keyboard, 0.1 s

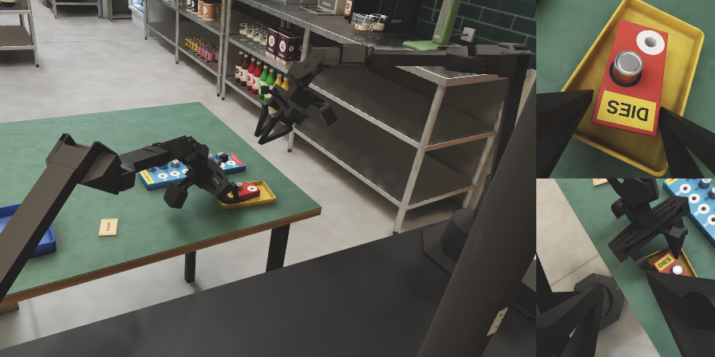R 33 411 883, -49 86 -13, -22 2 97, 36. L -30 604 938, 51 78 37, 58 1 -81, 54. Camera 1422, 6 50 86, 99 -11 0

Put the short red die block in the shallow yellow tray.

L> a1 r15
